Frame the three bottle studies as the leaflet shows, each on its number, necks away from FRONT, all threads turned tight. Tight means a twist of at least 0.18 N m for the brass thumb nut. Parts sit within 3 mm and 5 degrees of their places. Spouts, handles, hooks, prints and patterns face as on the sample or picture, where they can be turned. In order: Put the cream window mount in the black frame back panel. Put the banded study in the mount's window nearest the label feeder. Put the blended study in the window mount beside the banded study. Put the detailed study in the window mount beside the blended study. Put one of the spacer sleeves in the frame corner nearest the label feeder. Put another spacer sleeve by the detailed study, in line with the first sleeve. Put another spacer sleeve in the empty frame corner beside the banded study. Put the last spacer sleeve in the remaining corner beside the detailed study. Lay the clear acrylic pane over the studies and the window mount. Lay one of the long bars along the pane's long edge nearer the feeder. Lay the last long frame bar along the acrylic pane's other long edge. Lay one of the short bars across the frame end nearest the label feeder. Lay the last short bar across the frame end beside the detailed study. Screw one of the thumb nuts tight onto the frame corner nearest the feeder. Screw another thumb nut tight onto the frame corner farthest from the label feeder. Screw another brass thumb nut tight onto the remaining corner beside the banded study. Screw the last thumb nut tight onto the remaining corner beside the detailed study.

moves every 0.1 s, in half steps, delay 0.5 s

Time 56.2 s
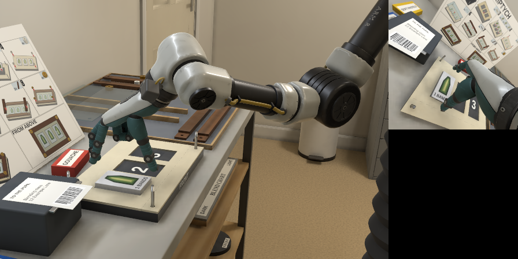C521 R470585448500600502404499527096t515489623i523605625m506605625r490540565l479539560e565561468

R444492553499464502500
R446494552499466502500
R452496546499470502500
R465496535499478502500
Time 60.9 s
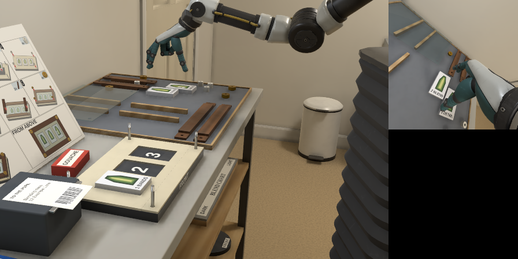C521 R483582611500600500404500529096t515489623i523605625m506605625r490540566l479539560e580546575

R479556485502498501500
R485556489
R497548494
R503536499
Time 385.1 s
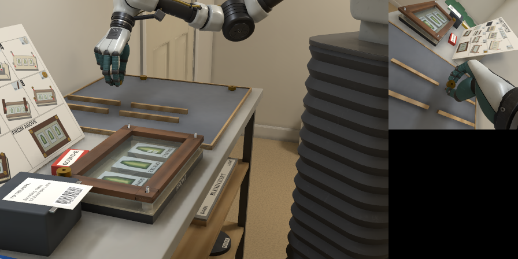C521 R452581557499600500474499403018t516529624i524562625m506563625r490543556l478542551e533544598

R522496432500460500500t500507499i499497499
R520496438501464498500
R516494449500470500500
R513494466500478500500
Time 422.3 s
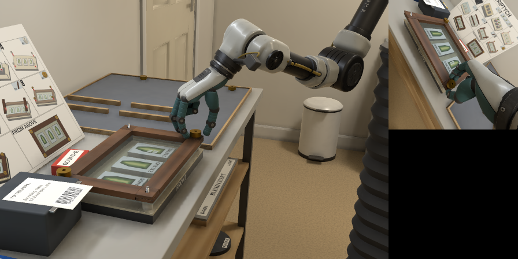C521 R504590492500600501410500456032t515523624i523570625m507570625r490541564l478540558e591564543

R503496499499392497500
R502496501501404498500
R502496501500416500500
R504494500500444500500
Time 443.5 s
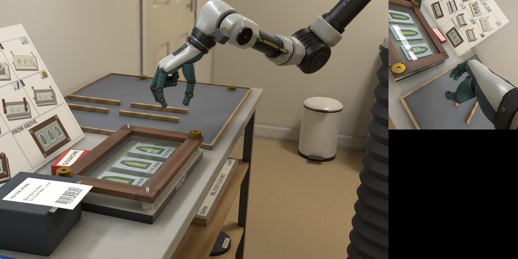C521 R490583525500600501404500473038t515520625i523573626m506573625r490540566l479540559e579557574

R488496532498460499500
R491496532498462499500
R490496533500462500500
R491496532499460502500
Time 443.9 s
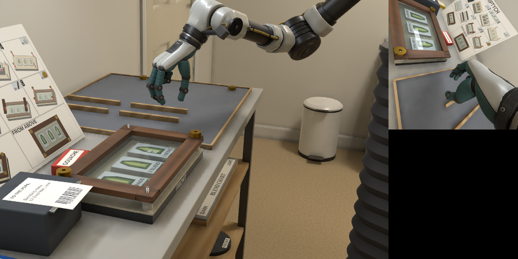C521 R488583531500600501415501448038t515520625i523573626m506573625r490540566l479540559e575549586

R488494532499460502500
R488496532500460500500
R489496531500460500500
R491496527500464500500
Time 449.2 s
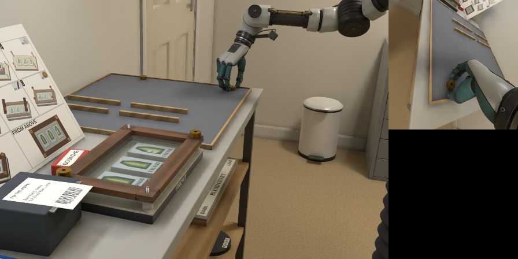C521 R535601628500600500427500432038t515520625i523573626m506573625r490540566l479540559e625541620

Rt500506500i500495500m500495500
hold
Rt500506500i500494500m500495500
Rt500506500i500494500m500495500
Rt500506500i500494500m500495500
Rt500506500i500494500m500495500
Rt500501499i500499499m500495500
Rm500495500
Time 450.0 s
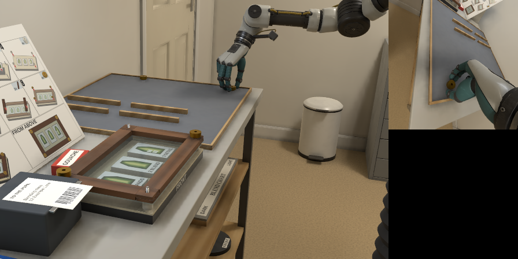C521 R535601628500600500427500432028t515525625i523568626m506568625r490540566l479540559e625541620

Rt501506498i500496499m500499499
Rt501512498i500494500m500499499r500500499l500500499
Rt501511498r500500497l500500497
Rt501511498i499495499m500497499
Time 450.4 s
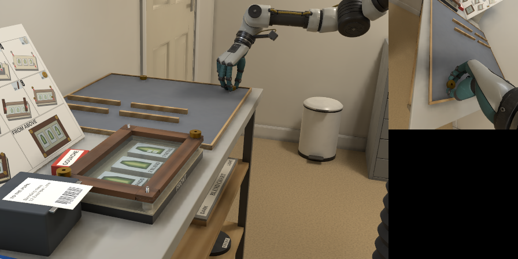C521 R535601628500600500427500432020t515528625i524563625m506562626r490540566l479540559e625541620

Ri499494498r500500497
Rm500496498r500500497l501501498
Rl501501498
Rt502511497i498493498r500500497l501501498
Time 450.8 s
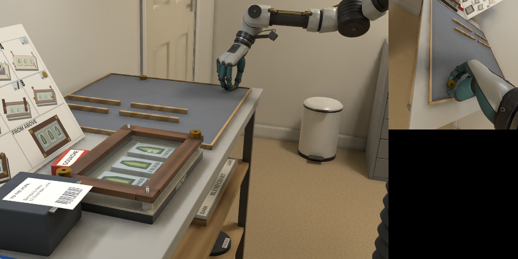C521 R535601628500600500427500432018t515529625i524563626m506563625r490540564l479540558e625541620

Rl500500498
R504494498t502512497r500501497l500500498
R504474498l500500498
R503448499l500501498
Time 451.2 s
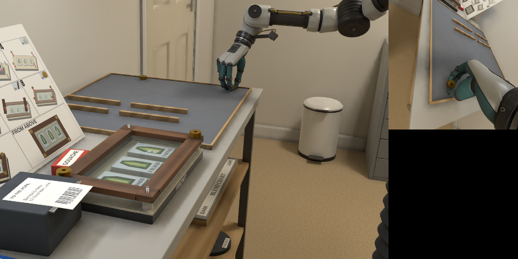C521 R535601628500600500427500432018t515529625i524563626m506562625r490540561l479540555e625541620

R500420500r499501499
R500408496500498500500i499492498r499501499l500501499
R499418478500490500500t502513497
R495440458500478500500i499492497r500501499
R487468435500468500500
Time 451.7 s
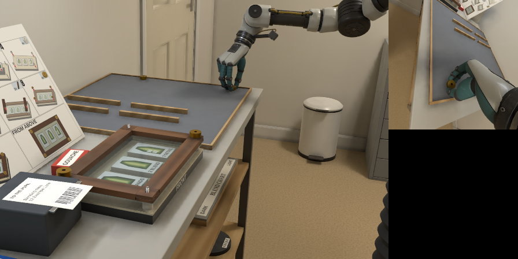C521 R536599628500600500427500432018t515530625i524563626m506562625r491541558l479541552e627540622

R483484423500462500500i498491497m500496499r500501499
R481494417500458500500
R483494418500458500500
R483494418500458500500
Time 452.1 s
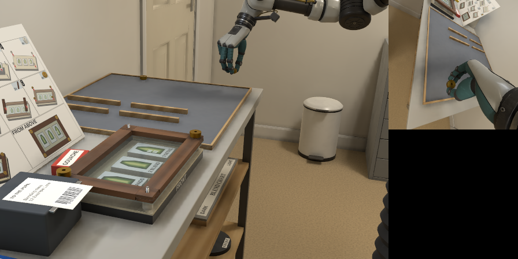C521 R535582625500600500432500427018t515530625i524563626m506563625r490542556l478542551e627536625

R486494422500460500500
R488494433500466500500
R493496449500474500500
R497496473
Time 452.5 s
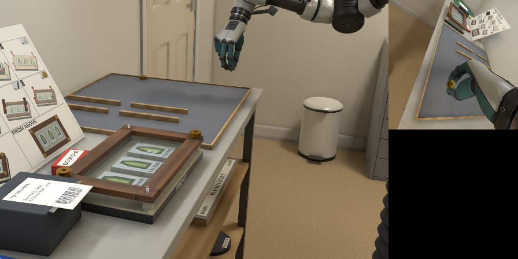C521 R531581611500600500451500413018t515530625i524563626m506563625r490543556l478542551e616539614

hold
hold
hold
hold
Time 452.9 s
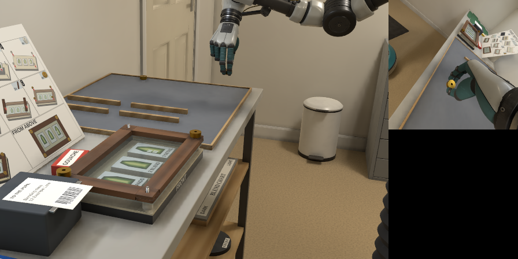C521 R528581596500600500476500403018t515530625i524563626m506562625r490543556l478542551e607538602

B502501503
B507503511
B514506523
B522510535
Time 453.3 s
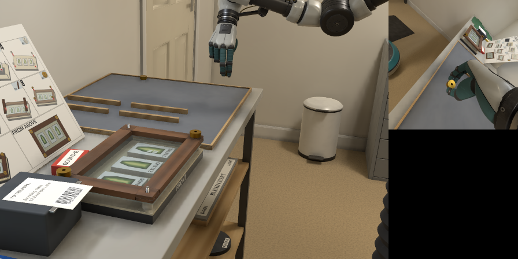C521 R528581595500600500478500402018t515530625i524563626m506562625r490543556l478542551e607538601

B529513547
B535516557
B540519566
B544522573
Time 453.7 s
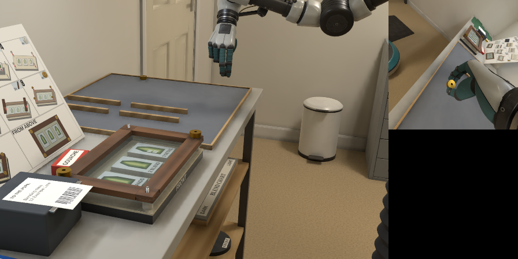C521 R526580592500600500480500402018t515530625i524563626m506562625r490543556l478542551e602538597

B546523578
B547524580
B548524581
B547524578
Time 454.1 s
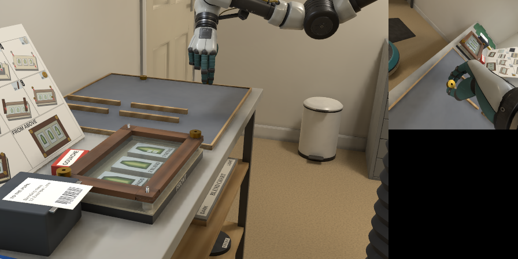C521 R507581561500600500493500400018t515530625i524563626m506562625r490543556l478542551e581538575

B544522573
R507494504499498502500 B541520568
B536517560
B530514551
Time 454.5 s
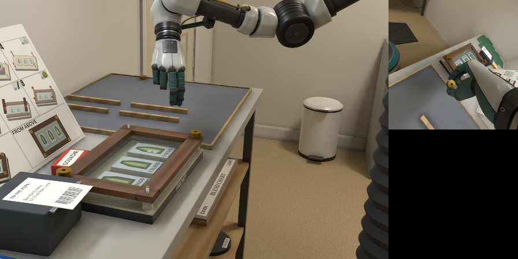C521 R486581500500600500518500402018t515530625i524563626m506562625r490543556l478542551e556538536

B523511539
B516508527
B509504514
hold
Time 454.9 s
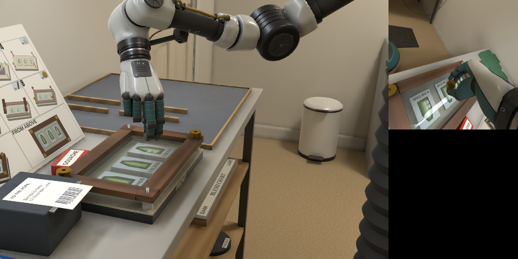C521 R481581449500600500538500408018t515530625i524563626m506562625r490543556l478542551e542538500

hold
hold
hold
hold
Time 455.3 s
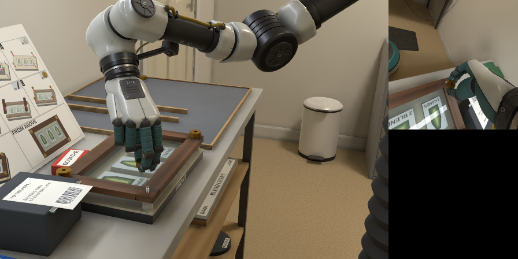C521 R481581428500600500546500411018t515530625i524563626m506562625r490543556l478542551e539538484

R504496498
hold
hold
hold
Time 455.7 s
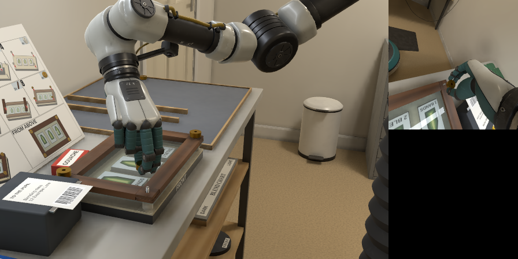C521 R481581429500600500546500411018t515530625i524563626m506562625r490543556l478542551e538538483

hold
R508508498
R514520496
R514528496
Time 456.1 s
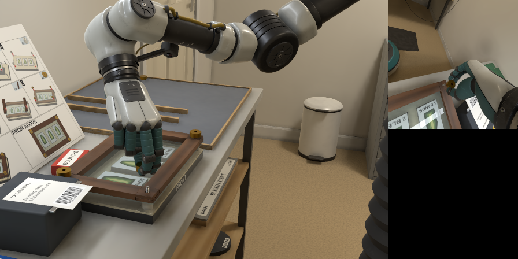C521 R481581428500600500546500411018t515530625i524563626m506562625r490543556l478542551e538538483

R510522499
R506512501
hold
hold
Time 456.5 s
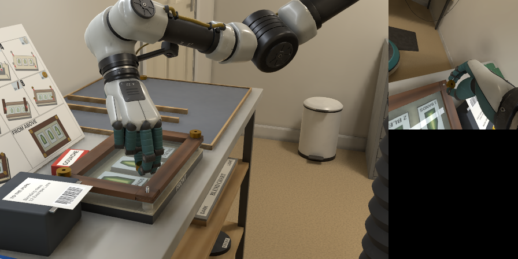C521 R482582428500600500546500411018t515530625i524563626m506562625r490543556l478542551e539539483

hold
R503496499
hold
hold
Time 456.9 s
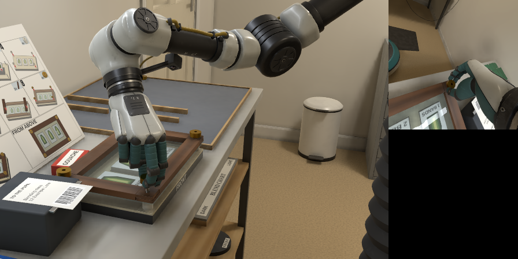C521 R483587428500600500546500411018t515530625i524563626m506562625r490543556l478542551e540540483

hold
R503500499
R503504499
R503508499
R504508500
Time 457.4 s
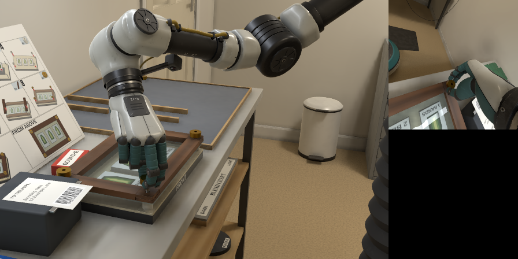C521 R483587428500600500546500411018t515530625i524563626m506562625r490543556l478542551e540540483

R504506500
hold
hold
hold
hold
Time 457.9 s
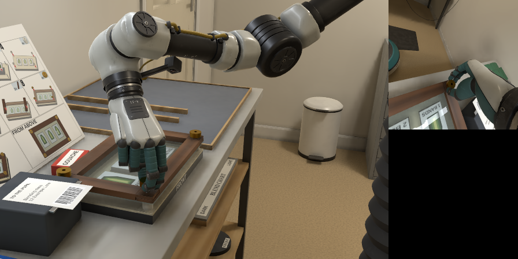C521 R483588428500600500546500411018t515530625i524563626m506562625r490543556l478542551e540540482

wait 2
R503498499502502501500
R502498501502510501500
R502498501502540501500
R502498501500574500500
R503498502500596500500
R503498502498602499500
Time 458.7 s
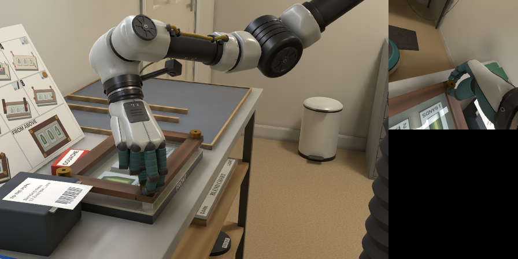C521 R483589427500600500545500411018t515530625i524563626m506562625r490543556l478542551e540540482

R503498502500604500500
R503498499499606502500
R503498499501608503500
R503498499499612502500t504512497
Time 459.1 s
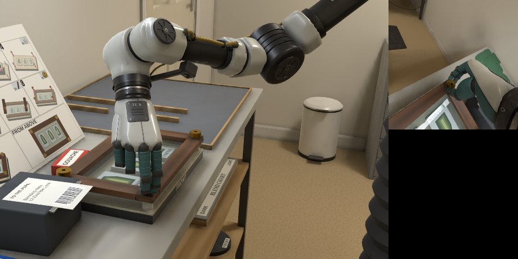C521 R483589427500600501507501400018t514530625i524563626m507562625r490543556l478542551e545548493

R502498501500616500500
R502498501500620500500
R503498499502624501500
R503498499502624501500
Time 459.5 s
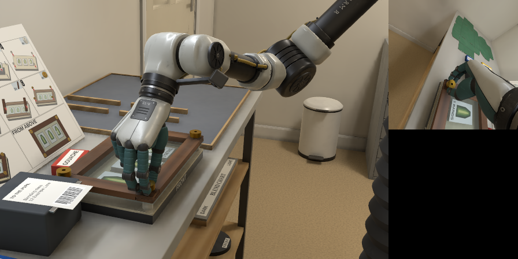C521 R483589427501600500433501426018t514530625i524563626m507563625r490543556l478542551e556558498

R503498499503624499500
R503498499503624499500
R503496499502624501500
R503496499502616501500
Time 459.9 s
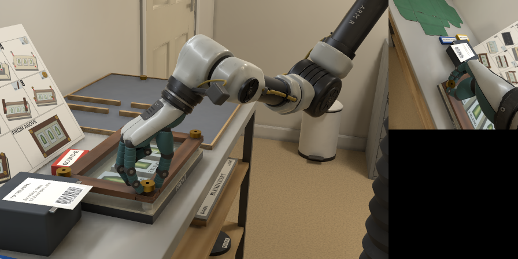C521 R483589428501600499400501497018t515530625i524563626m506562625r490543556l478542551e566563482

R503496499502602501500
R503496502503564499500
hold
R503496502
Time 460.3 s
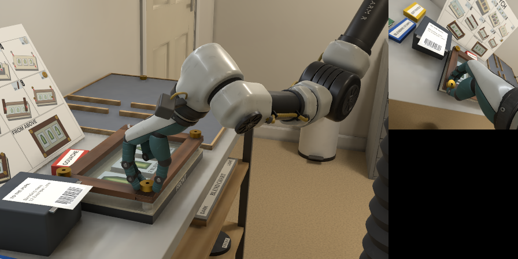C521 R483589427501600499423501563018t515530625i524562626m506562625r490543556l478542551e565555462

hold
Rt503510498i499493498m499498500
hold
hold
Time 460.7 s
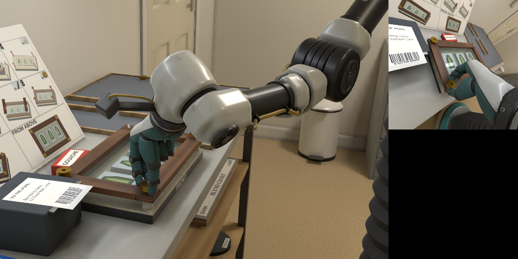C521 R483589427500600500460500592018t514530625i524562626m506562625r490543556l478542551e559544452

R502498501
hold
hold
R502498501499498502500t502508498i499495498m500499499
R502498501499490502500t500502500i500499500m500499500
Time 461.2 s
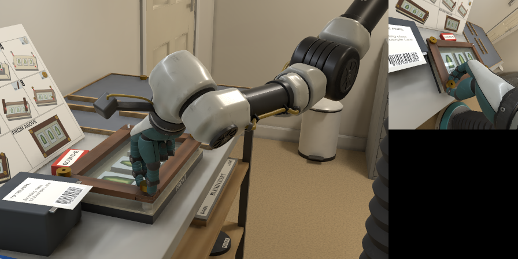C521 R483589427500600500460500592018t515529625i524562626m506562626r490543556l478542551e559544452

R502498501500458500500t500499500i500501500m500501500
R502498501500422500500t500497500i500503500m500504500
R503498502500394500500t500495500i500505500m500506500r500500501
R503496502499384502500t500493499i500507500m500508500r500497503l500500503
R503494502499378502500t500496499i500505500m501505500r500498506l501498505
R502496501499376502500t501499500i500502500r500499504l500499503
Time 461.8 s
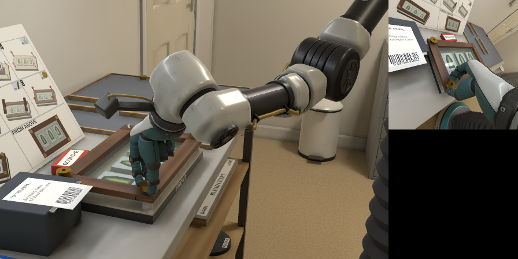C521 R483589427500600499456500590019t514528625i524563626m505562626r490543556l478542551e560547454

R503496499500378500500t500501500m501500500r500500503l501498504
R503496499500378500500r500500502
R503496499498380499500r500500502l501499503
R503496499498382499500t500501500r500500502l500500502
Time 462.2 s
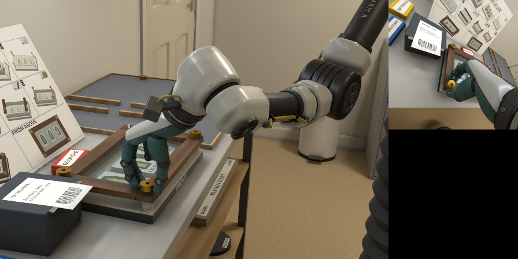C521 R483589428501600500408501540032t515523625i524569626m505570626r490541558l478542553e567560471

R503496499498386499500r500500502l500500502
R503496499498390499500r500500502
R500496500498394499500r500500502
R500494500498398499500
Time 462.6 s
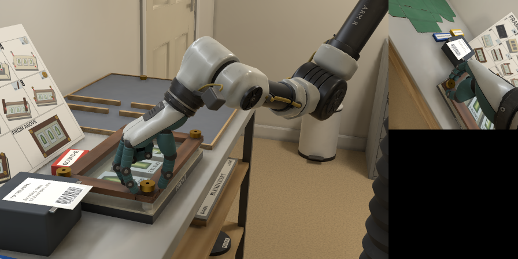C521 R483589428500600501409501459033t515523625i524570626m507570626r490540563l479539557e562562491

R500494500498398499500
R501494498498402499500
R503494499498410499500
R505494499498440499500
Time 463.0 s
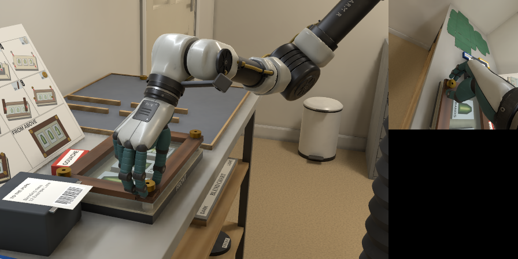C521 R483590428500600501463501407032t515524625i524570626m507570626r490540565l479539560e551553499

R504494500500472500500
hold
hold
hold
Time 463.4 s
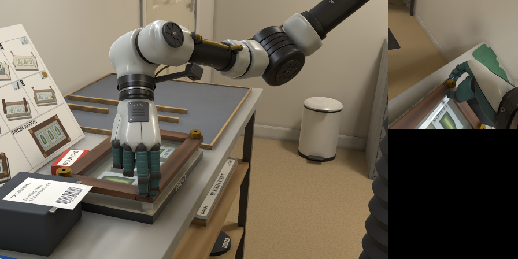C521 R483589428500600501528501404032t515524625i524570626m507570626r490540566l479539560e542543486

R504496500500502500500t500506500i500494500m500494500
hold
R504496500500504500500t500506500i500493500m500494500
R502496501500504500500t500505499i500496499m500497499
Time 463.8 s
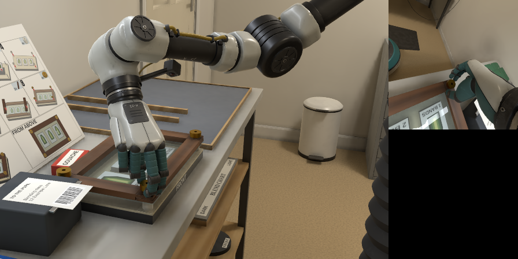C521 R483589428500600500546500411032t515524625i524570626m507570626r490540566l479539560e540540482

R502496501500510500500t502518494i499491497m499492496r500500498l500500498
R502496501500520500500t503528489i498486495m499487494r500500497
R502496501500550500500t503524490i498487495m499489495l501500497
R503496502500580500500t503523491r500500497
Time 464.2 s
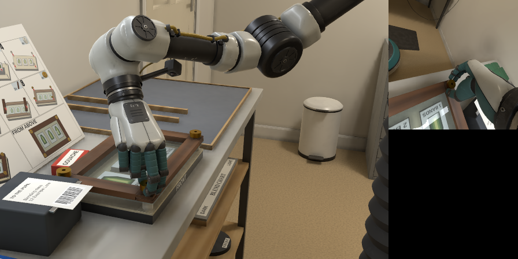C521 R483589428500600500546500411022t515528625i524565626m507565626r490540566l479539560e540541482

R504496500499598502500t503522492i497487496m500490496r500500497l501501497
R504494500499604502500
R503494499500606500500t503521493m500491497r500500497l500500498
R503496499500608500500t503519494i498488496l500500498
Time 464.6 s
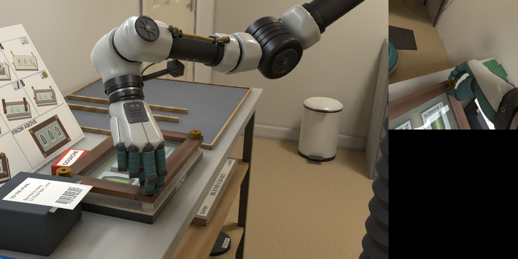C521 R483589428501600501531500405016t515532624i525563625m506563624r490540563l479539558e542544487

R503496499500610500500t503516495i498490497m499493497r500501497l500500498
R503496499500616500500t503515496i498491498m500494498l500501498
R502496501502620501500t503513496i498492498m500495498l500501498
R500496500503620499500m500496499r499501498
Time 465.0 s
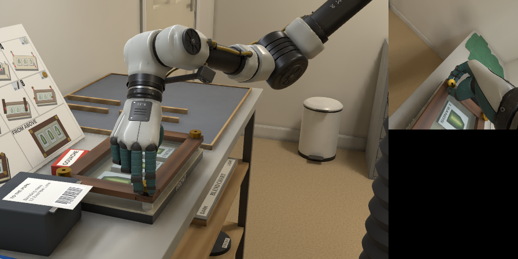C521 R483589428500600500472500404017t514532624i524564625m507563625r490540561l479540555e552554500

R500496500503622499500t502511497i499493498m500497499l500501499
R502496501503620499500t501510497i499494498r500501499
R502496501503622499500m500498499r500502499
R502496501503622499500
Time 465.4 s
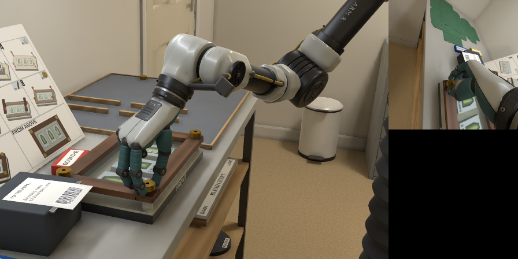C521 R483589428501600499414500449017t515531624i524563626m506563625r490541558l479540552e563562490

R502496501503616499500t502509498i499496499m500499500
R502494501502610501500t503513497i499494498m500497499
R503494502502586501500t504516495i498493497m500495498
R502494504502548501500t504518495i498492498m500494498
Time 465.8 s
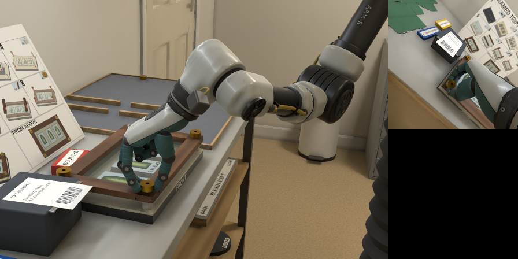C521 R483589428501600499404501527018t515530624i524563626m507562625r490542556l478542551e567560469

Rt504517495
R502494504t504518494i499491497
Rt504517495
Rt503512497i499494498m499496499
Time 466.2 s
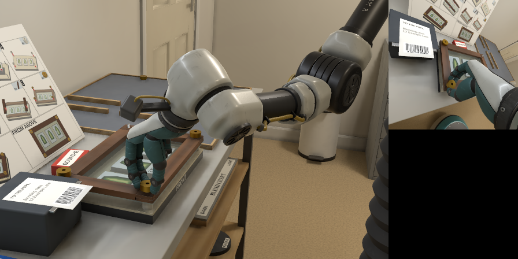C521 R483589427500600500454500589018t514530624i524563625m507563625r490543556l478542551e560546453

R502494501498496499500t501504499i499498500m500499500
R502494501498488499500t500499500i499501500m500501500
R501496503500458500500t500497500i500503500m501503500
R502496501500422500500t500496500i500505500m500505500
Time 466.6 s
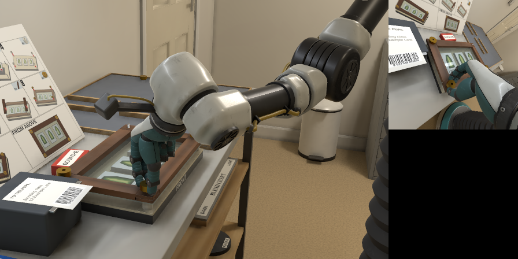C521 R483589427499600500461500592017t514530624i524563625m507562625r490543556l478542551e559544452

R503498502500394500500t500495500i500506500m500507500r500498504l501498502
R503498502500382500500t501496500l500498505
R503498502500378500500t501498500i500502500m500502500r500498507l500499504
R503496499500378500500t501500500r500500504l500499502
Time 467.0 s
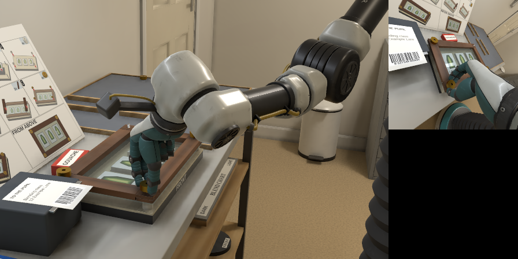C521 R483589427500600499451500587022t514527625i523564625m507564625r490543556l478542551e560547454

R503496499500378500500r500500502l500500502
R503496499499376502500r500500502
R503496499497378501500r500500502l501500502
R503496499498382499500r500500502l501500502
